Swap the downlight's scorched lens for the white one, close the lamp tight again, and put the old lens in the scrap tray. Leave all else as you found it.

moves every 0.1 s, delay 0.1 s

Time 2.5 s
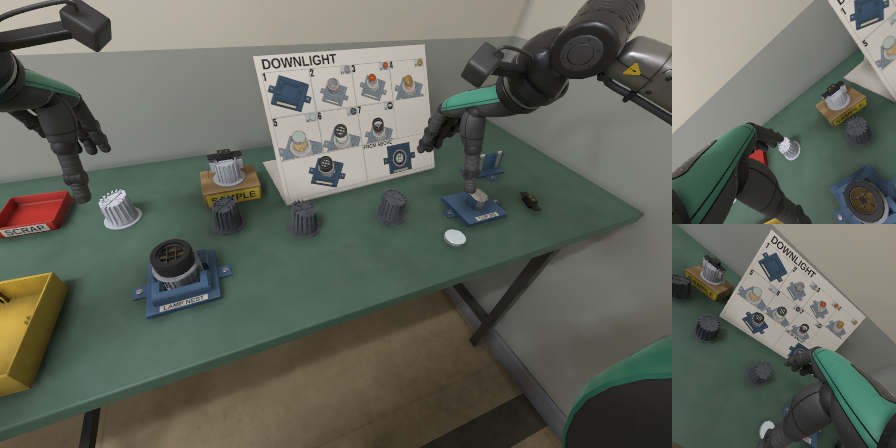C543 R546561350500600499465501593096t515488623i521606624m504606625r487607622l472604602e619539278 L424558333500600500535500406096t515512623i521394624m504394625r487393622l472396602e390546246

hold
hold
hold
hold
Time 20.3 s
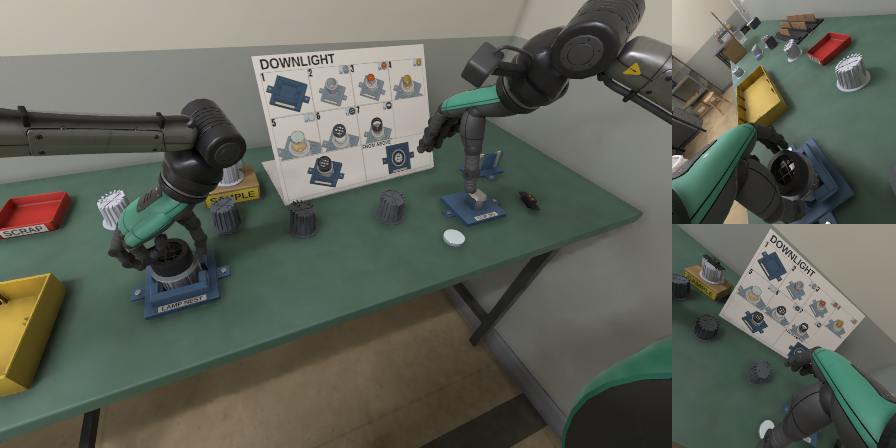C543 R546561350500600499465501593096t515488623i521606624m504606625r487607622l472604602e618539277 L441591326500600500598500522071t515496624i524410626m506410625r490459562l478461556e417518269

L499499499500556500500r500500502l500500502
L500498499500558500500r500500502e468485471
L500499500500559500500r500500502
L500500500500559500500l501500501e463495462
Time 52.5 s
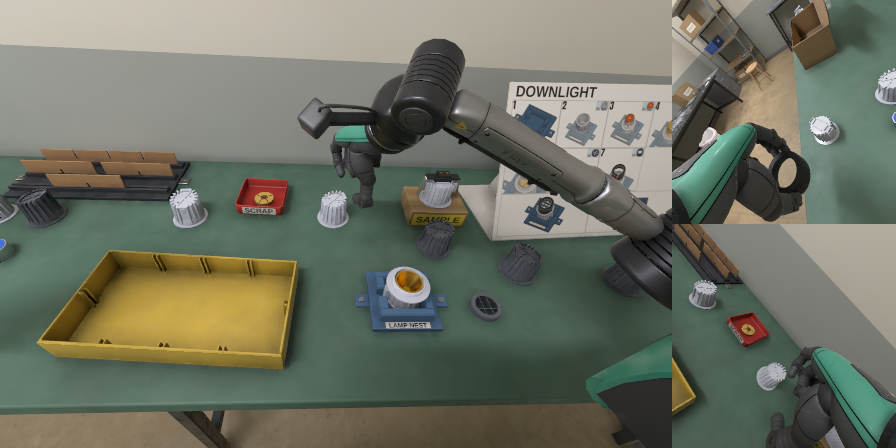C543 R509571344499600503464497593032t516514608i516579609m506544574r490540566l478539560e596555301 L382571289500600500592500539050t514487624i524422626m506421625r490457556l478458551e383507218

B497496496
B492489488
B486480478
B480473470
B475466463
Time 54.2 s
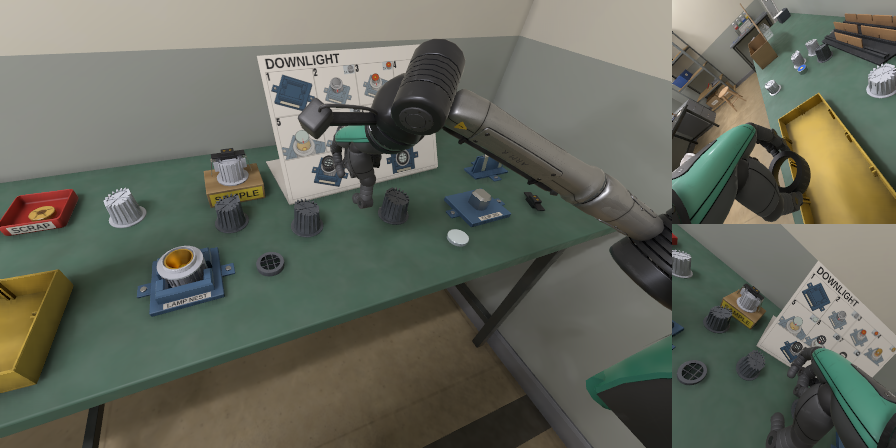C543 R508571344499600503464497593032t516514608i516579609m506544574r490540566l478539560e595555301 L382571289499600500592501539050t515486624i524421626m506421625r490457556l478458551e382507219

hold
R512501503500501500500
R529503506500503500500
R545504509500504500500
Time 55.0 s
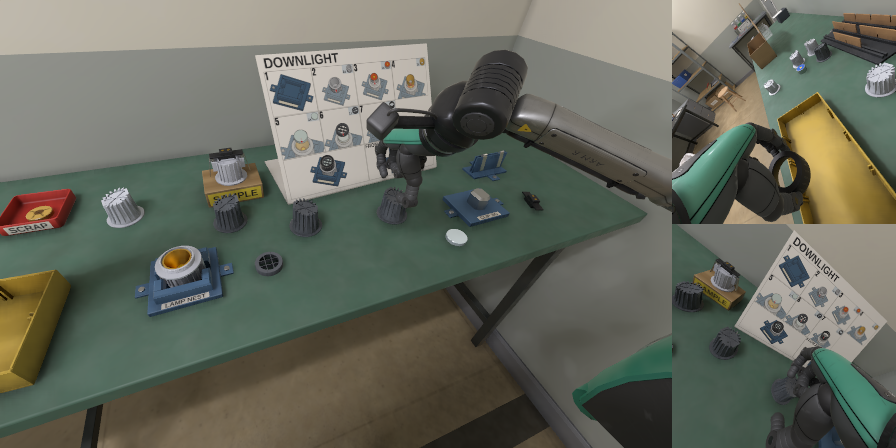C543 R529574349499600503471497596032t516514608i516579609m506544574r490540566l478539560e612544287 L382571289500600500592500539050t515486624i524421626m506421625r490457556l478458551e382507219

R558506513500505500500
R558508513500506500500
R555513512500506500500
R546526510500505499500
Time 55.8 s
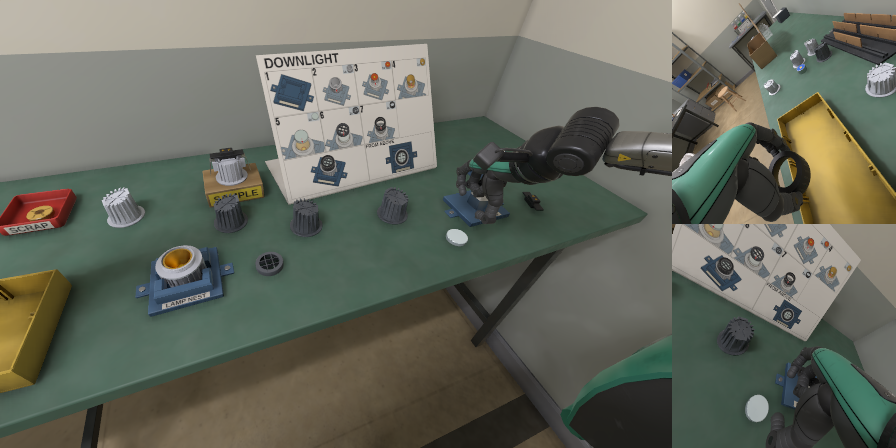C543 R568590358500600503484497599032t516514608i516579609m506544574r490540566l478539560e621518266 L382571289500600500592500539050t515486624i524421626m506421625r490457556l478458551e382507219

R500507499
hold
hold
hold
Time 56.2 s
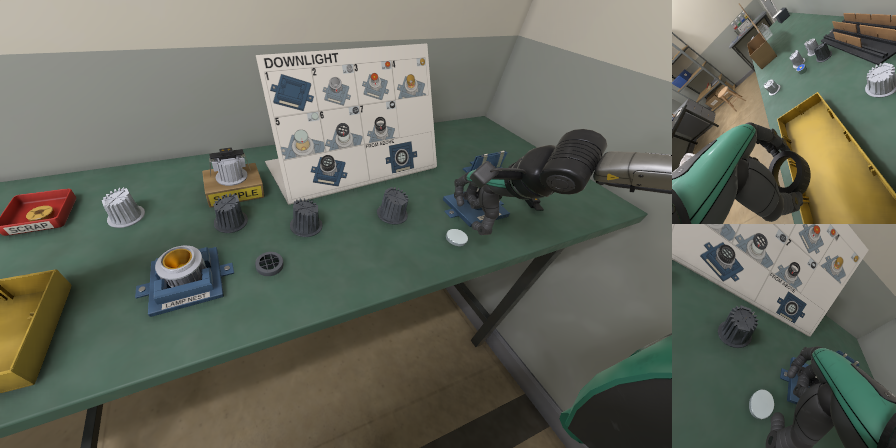C543 R569595358500600503484497599032t516514608i516579609m506544574r490540566l478539560e621520267 L382571289500600500592500539050t515487624i524421626m506421625r490457556l478458551e383507219

R499509499
R497519497
R497528496
R498529496
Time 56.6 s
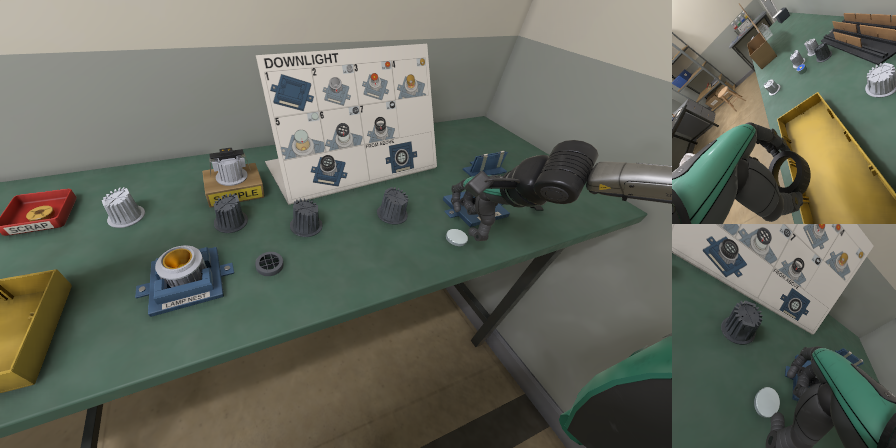C543 R568599357500600503484497599032t516514608i516579609m506544574r490540566l478539560e621521268 L382571289500600500592500539050t515487624i524421626m506421625r490457556l478458551e383507219

R499526498
R499519499
R499511499
hold
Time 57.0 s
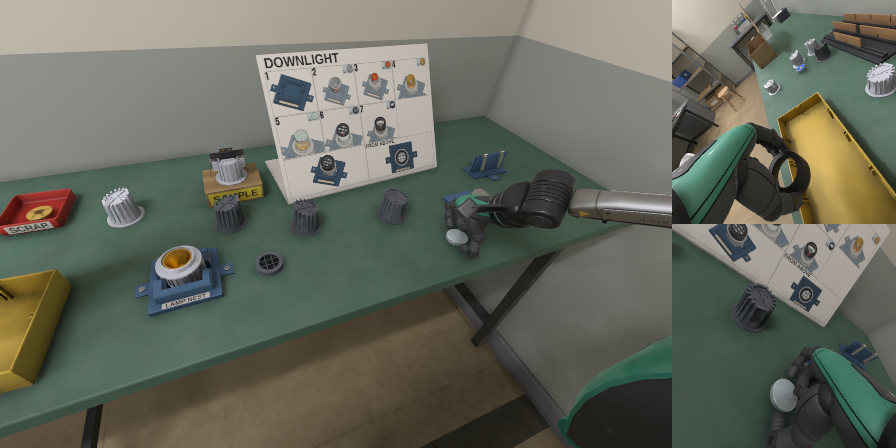C543 R567609356500600503484497599032t516514608i516579609m506544574r490540566l478539560e621525270 L382571289500600500592501539050t515487624i524421626m506421625r490457556l478458551e382507219

R500501500
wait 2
Rt501505499i500494499
Rt501510499i501490499
Rt500502500i500498500m500500499r500500499l500500499 Lt501466491i498516497
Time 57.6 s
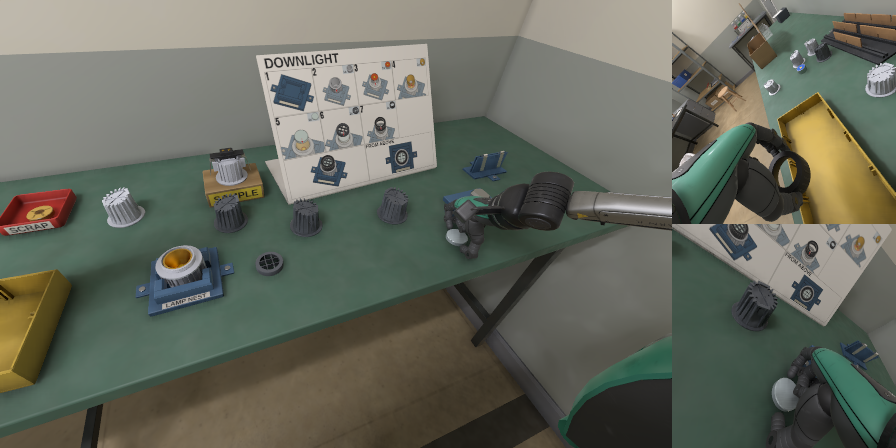C543 R567609356500600503484497599031t516515608i516578609m506544574r490540566l478539560e621525271 L382571289500600500592500539050t515487624i524421626m506421625r490457556l478458551e383507219

Rt500504498i500496498m500500497r500500497l501500497
Rt500503498i500497498
Rm500500497r500500497
Rm500500497r500500497l501500498
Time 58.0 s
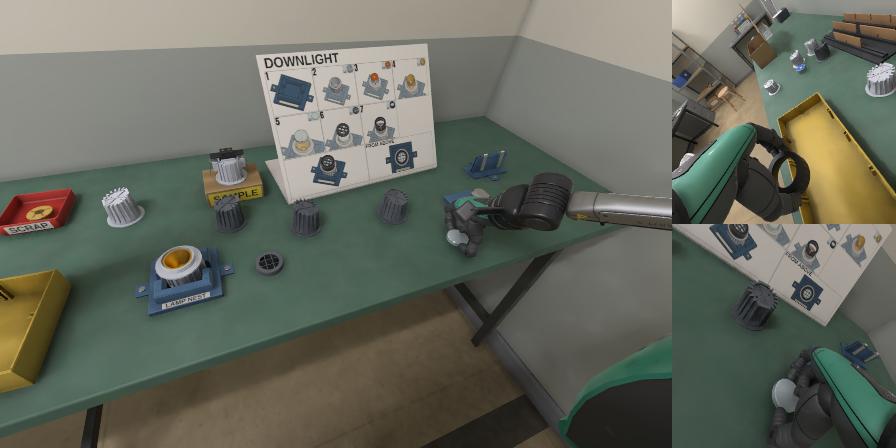C543 R567610356500600503484497599023t516521606i517573607m506544572r490540564l479539557e621526271 L382571289500600500592500539050t514486624i524422626m506421625r490457556l478458551e383507219

Rt501504499i501496499m500500497l500500498
Rm500500497r500500497l500500498
Rm500500497r500500497l500501498
hold
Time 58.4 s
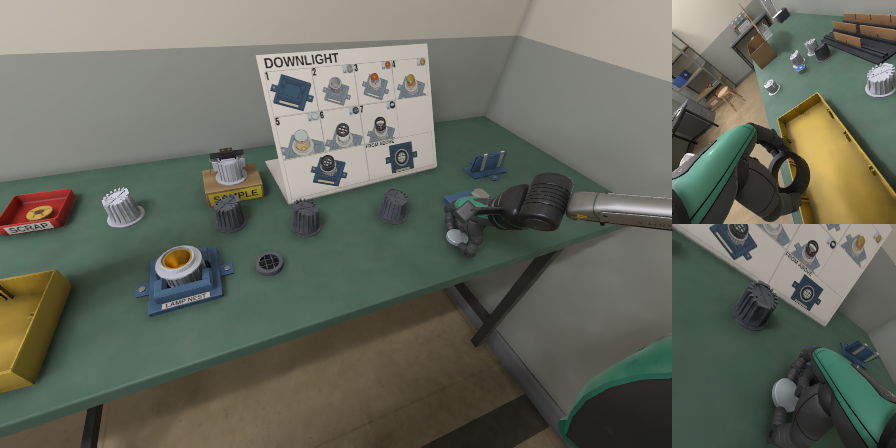C543 R567610356500600503484497599023t517521606i517573607m506544568r490540561l479539555e621526271 L382571289500600500592500539050t514486624i524422626m506421625r490457556l478458551e383507219

Rm500500497r500501498l500501498
hold
hold
R501500499m500501500r499501499l500501499 Lt504466492
hold
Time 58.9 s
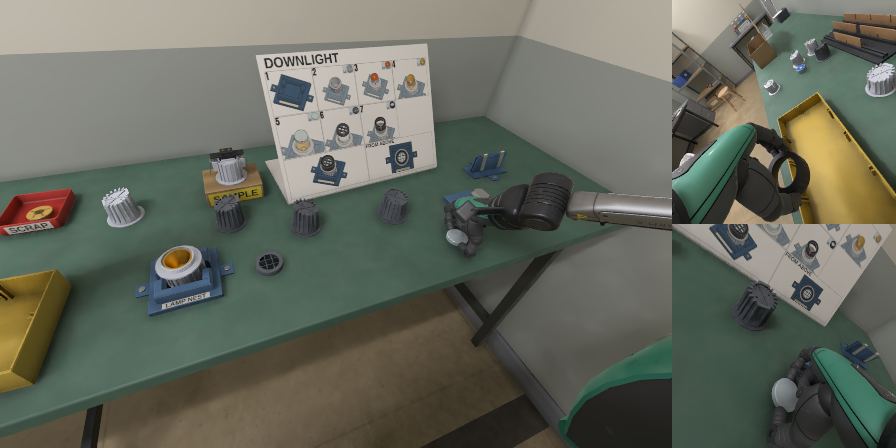C543 R567610356500600503484497599023t517521606i517573607m506544564r490541558l479540552e621526271 L382571289500600500592500539050t514486624i524422626m506421625r490457556l478458551e383507219

hold
hold
R500487500
R500473500
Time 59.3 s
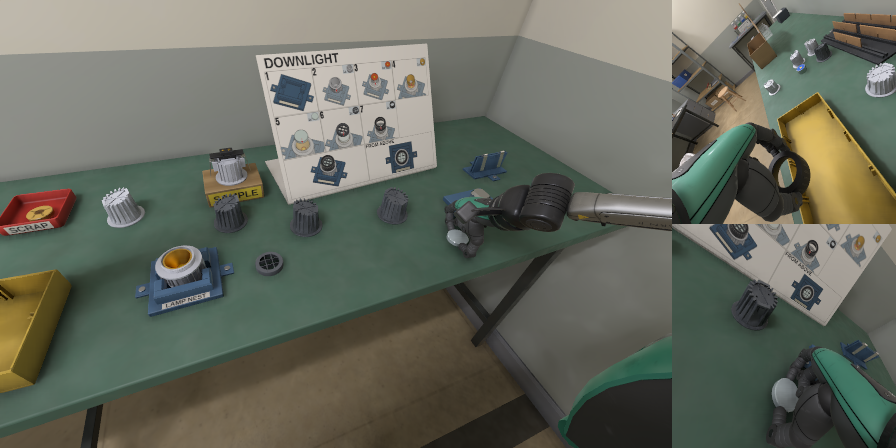C543 R568610356500600503484497599023t517521606i517573607m506545565r490542557l478541552e621525271 L382571289500600500592500539050t515487624i524422626m506421625r490457556l478458551e383507219

R500460500e502486488
R499456499
R496452499
R490454497499499500500
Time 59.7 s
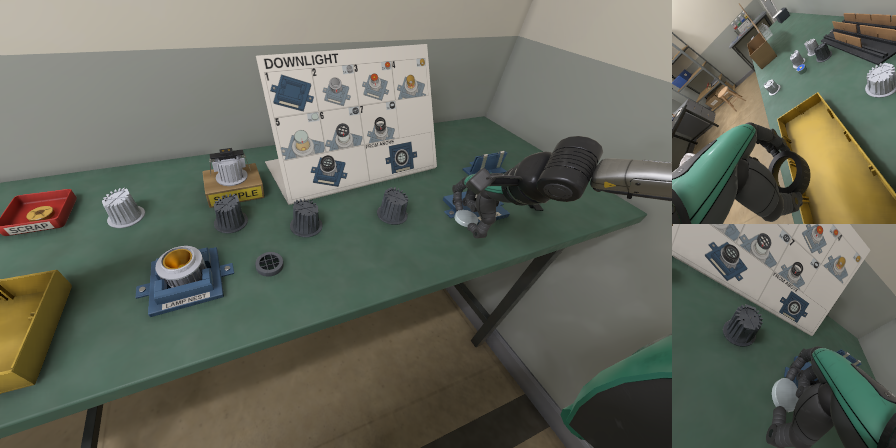C543 R567594356500600503484497599023t517521606i517573607m506545565r490542557l478541552e621520267 L382571289500600500592500539050t515487624i524422626m506421625r490457556l478458551e383507219

R476461494499496500500
R463470492500494500500
R452483489500492500500
R447493488500492500500
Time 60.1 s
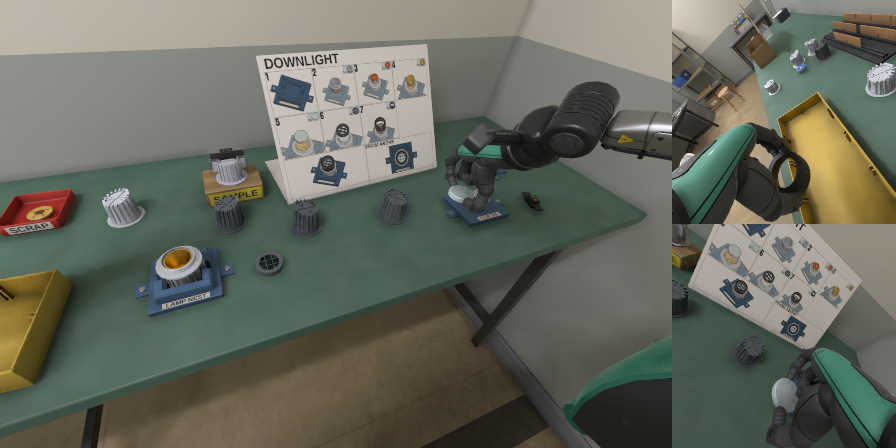C543 R556579354500600503478497598023t517521606i517573607m506545565r490542557l478541552e621519266 L382571289500600500592501539050t515487624i524422626m506421625r490457556l478458551e383507219

R444499487500492500500
R444500487500491500500
R444500487500491500500
R444500487500491500500e470550538
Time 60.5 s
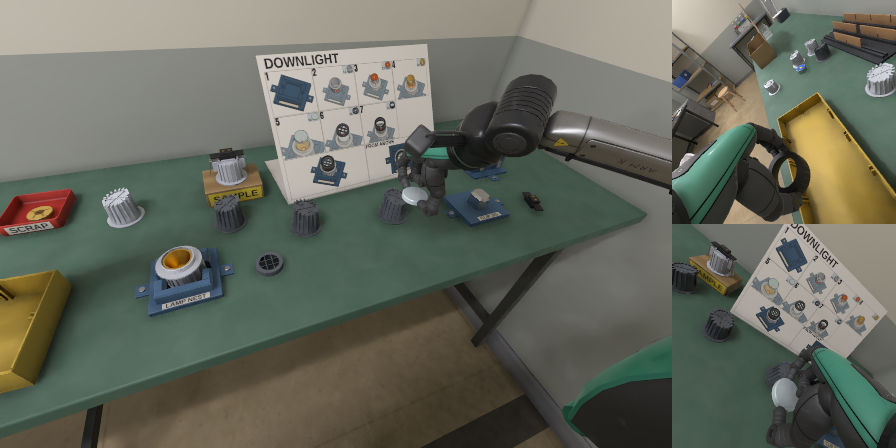C543 R534578348500600502466498594023t517521606i517573607m506545565r490542557l478541552e618536279 L382571289500600500592501539050t515487624i524422626m506421625r490457556l478458551e383507219

R443500487500491501500
R443500487500491501500
R443500487500492500500
R443500486500492500500
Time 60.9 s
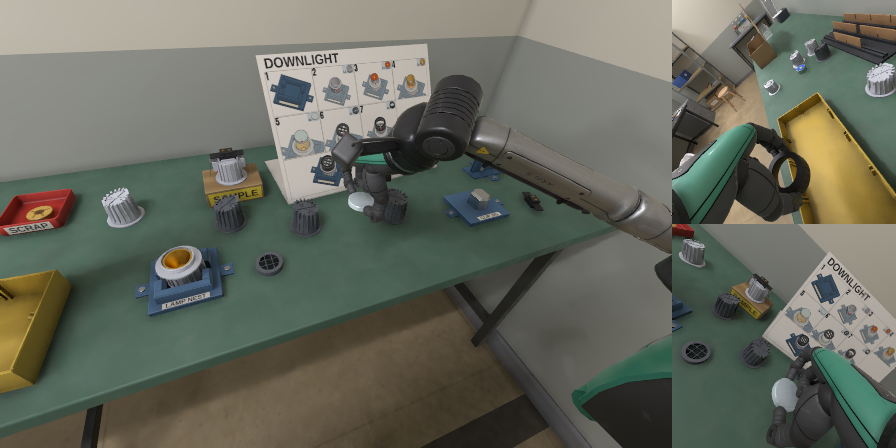C543 R511578343499600502455497589023t517521606i517573607m506545565r490542557l478541552e603554294 L382571289499600500592501539050t515487624i524422626m506421625r490457556l478458551e383507219

R443500486500491500500
R444500486500491500500
R444500487500491500500
R444500487500491501500
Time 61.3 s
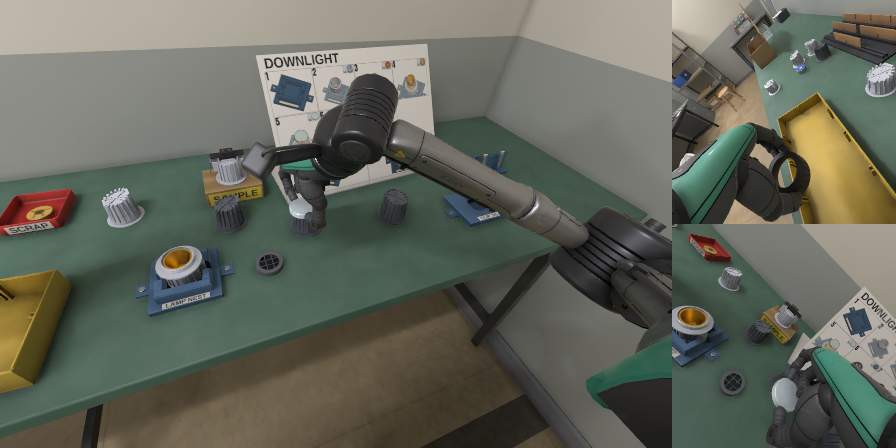C543 R488578337499600502445498583023t517521606i517573607m506545565r490542557l478541552e583562305 L382571289499600500592501539050t515487624i524422626m506421625r490457556l478458551e383507219

R444500487500491501500e450506512
R444499487500492501500e450504509
R444499486501492501500e450501507
R444500487501491501500e452498504
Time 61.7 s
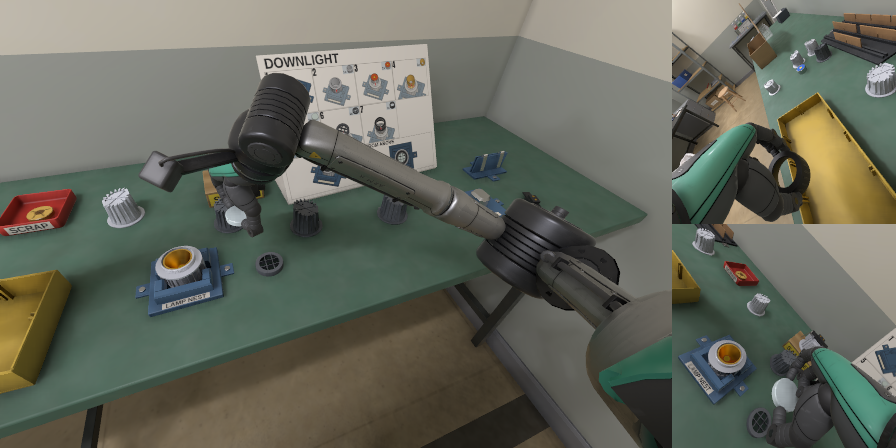C543 R465578332499600501435498576023t517521606i517573607m506545565r490542557l478541552e563564311 L382571289499600500592501539050t515487624i524422626m506421625r490457556l478458551e383507219

R445503487500491501500e454498501
R450507488500492501500e459498498
R466516492500495501500e475503496
R484521497e491507495
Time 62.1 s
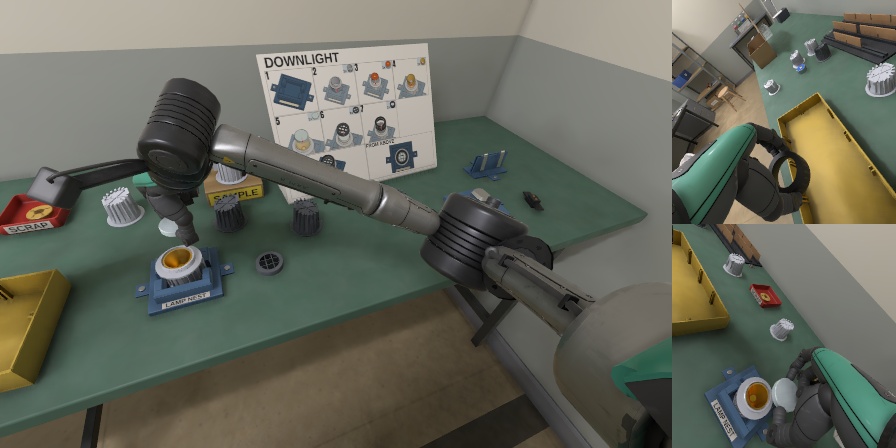C543 R444580327499600502426498568023t517521606i517573607m506545565r490542557l478541552e544563312 L382571289500600500592501539050t515487624i524422626m506421625r490457556l478458551e383507219

R496517500500499501500
hold
R501501500
hold
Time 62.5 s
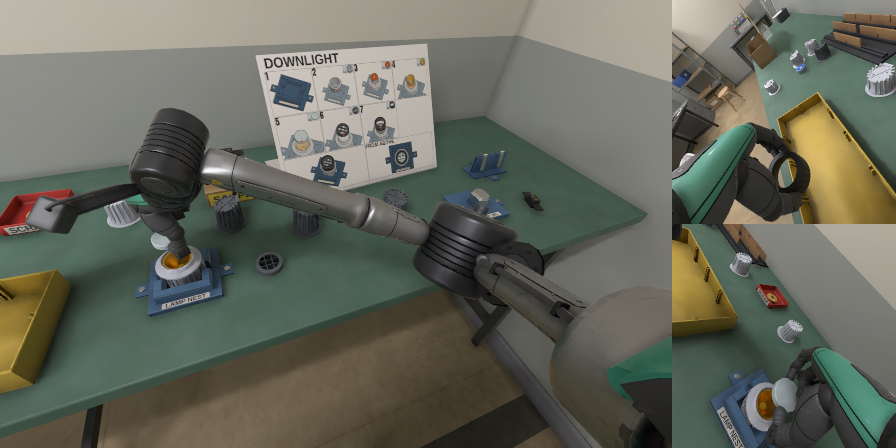C543 R441586326498600502425498567023t517521606i517573607m506545565r490542557l478541552e541565310 L382571289500600500592501539050t515487624i524422626m506421625r490457556l478458551e382507219

hold
R501508499
R502516498
R502520497
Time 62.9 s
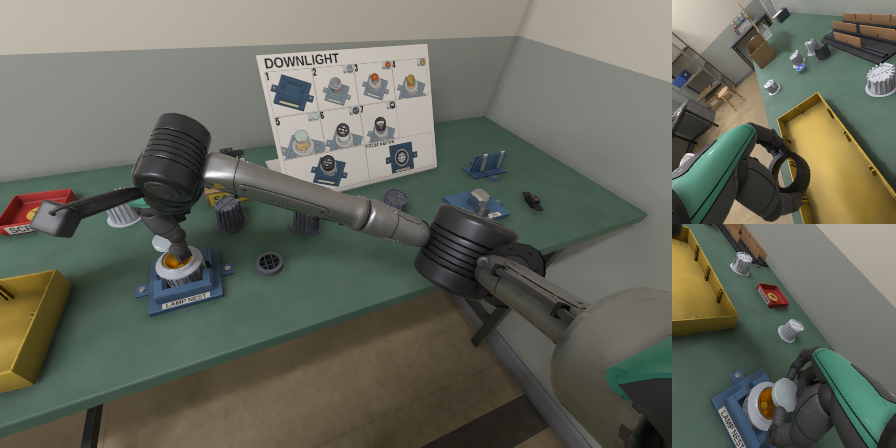C543 R441588326498600502425498567023t517521606i517573607m506545565r490542557l478541552e542566310 L382571289500600500592500539050t515487624i524422626m506421625r490457556l478458551e383507219

R501517497
R501513498
R501510499t499503500i500497500r500501500
Rt500501500i500499500r500501500
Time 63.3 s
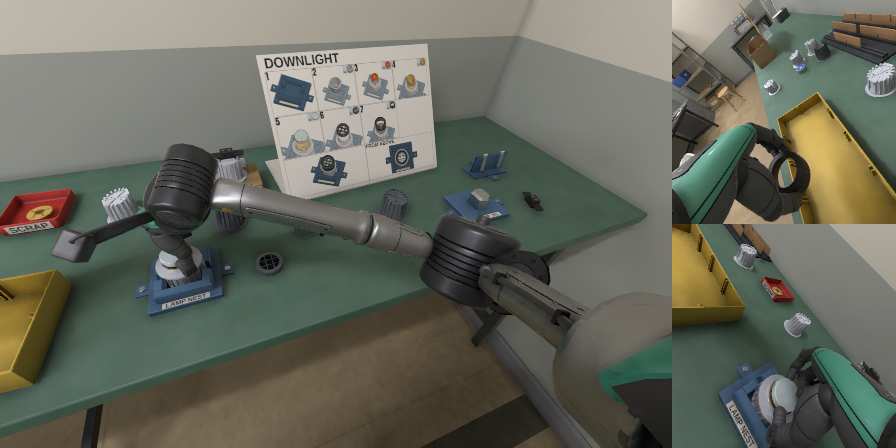C543 R442594325498600502425497567023t517521606i517573607m506545565r490542557l478541552e544569309 L382571289500600500592500539050t515487624i524422626m506421625r490457556l478458551e383507219

R500502500t500499500i500501500r500499500
Rt500498500i500501500r500499500
Rt499497501i500502500
Rt500497501i500503500
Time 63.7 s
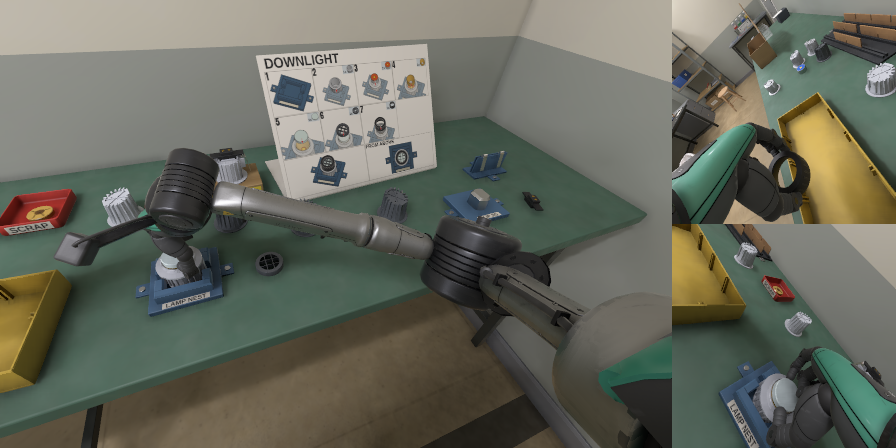C543 R442595325498600502425497567024t516520606i517574607m506545565r490541557l478541552e544569309 L382571289500600500592500539050t515487624i524422626m506421625r490457556l478458551e383507219

Rt499496501i500504500
Rt499495501i500502500
hold
Rt501495501
Rt501496500
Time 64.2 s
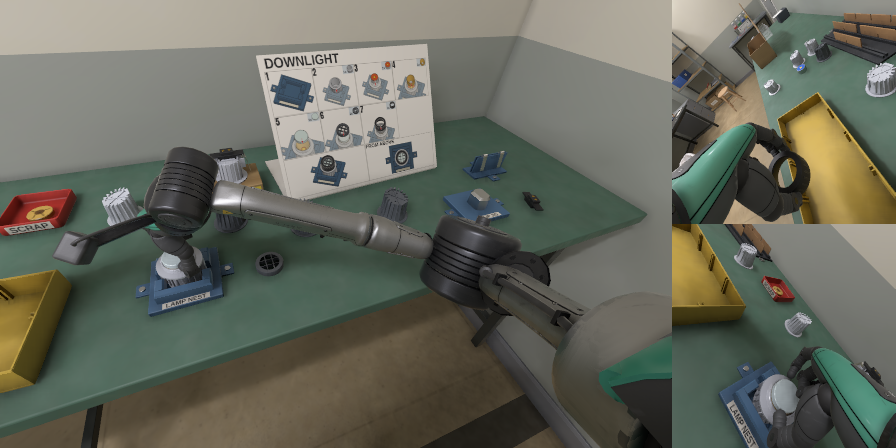C543 R442595325498600502425497567029t515518607i517577607m506545565r490541557l478541552e544569309 L382571289500600500592500539050t515487624i524422626m506421625r490457556l478458551e383507219

Rt501498500m500499502r500500502l500500502
Rt500501500i499500500m500499505r500499504l501498503
Rm500500506l501498505
Rm500500506
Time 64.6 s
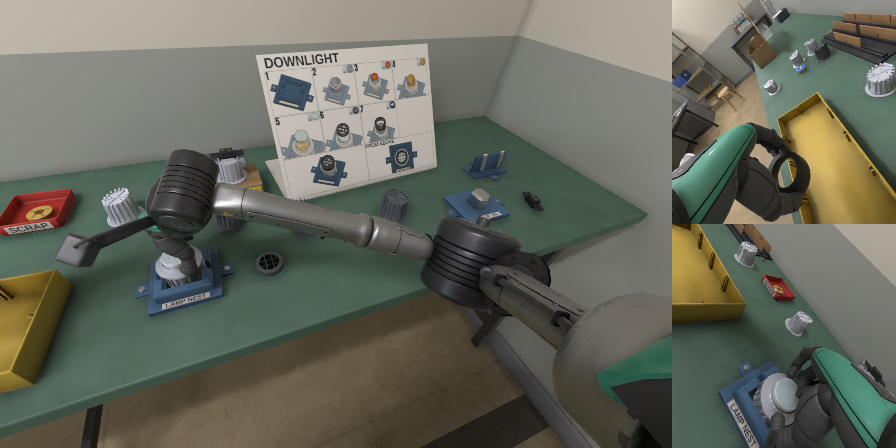C543 R442596325498600502425498567031t516514607i517577607m506544567r490541559l478541553e544569309 L382571289500600500592500539050t515487624i524422626m506421625r490457556l478458551e383507218

Rm500500505r500500502l500500503
R501493500r500500502l500500503
R503480501r500500502l500500502
R514474504r500500502e508493504
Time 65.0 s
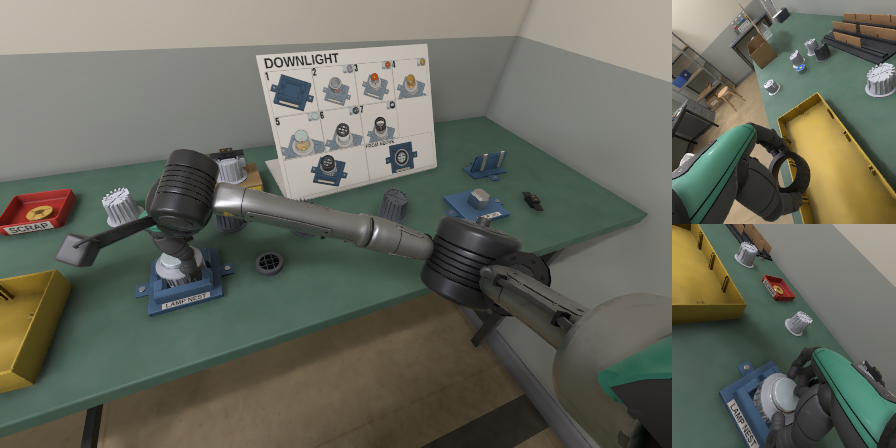C543 R442595325498600502425498567030t516515607i516577607m506544574r490540563l478539558e544569309 L382571289500600500592500539050t515487624i524422626m506421625r490457556l478458551e383507219

R533480510r500500502l500500501e527497503
R550491514t499497503i499504504r500500502e544501501
R558498517e554500498
R556507516t499497503i499503504r500500501e554501493
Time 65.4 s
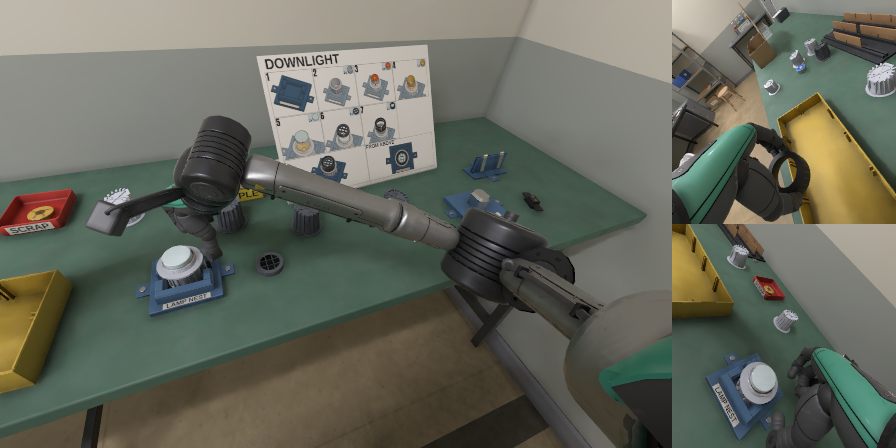C543 R453587329498600502426497567031t516515608i516578608m506544574r490540565l478539559e554567310 L382571289500600500592500539050t515487624i524422626m506421625r490457556l478458551e383508219

R550519514
R536529510t500500501
R520532505
R507525502
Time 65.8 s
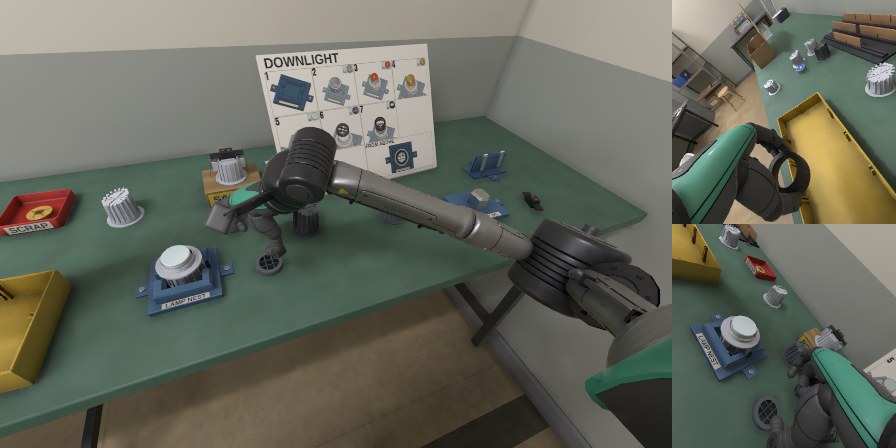C543 R473594334498600502426497567036t515512611i515581612m506544574r490540566l478539560e574568306 L382571289500600500592500539050t515487624i524422626m506421625r490457556l478458551e382507219

R501513500
hold
hold
hold
